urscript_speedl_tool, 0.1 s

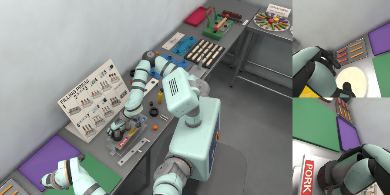R -153 1060 691, -2 100 0, -95 -2 -31, 49, tips 13 8 105, 20 70 105, 5 70 105. L -320 846 328, 0 100 0, 99 0 -11, 21, tips 14 -16 90, 14 -62 92, 5 -37 63. Base. Camera 1181, 0 75 67, 100 0 0

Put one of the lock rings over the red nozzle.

speedl(in_tool([0.003, 0.002, 0.005, 0.01, -0.02, -0.04]), a=5) # right
rq_move(147) # right
set_thumb([0.000, 0.000, 0.000]) # right
set_index([0.000, 0.000, 0.000]) # right
set_middle([0.000, 0.000, 0.000]) # right
speedl(in_tool([0.000, 0.000, 0.000, 0.00, 0.00, 0.00]), a=5) # left
rq_move(190) # left
set_thumb([0.000, 0.000, 0.000]) # left
set_index([0.000, 0.000, 0.000]) # left
set_middle([0.000, 0.000, 0.000]) # left
set_base([0.000, 0.000, 0.00])
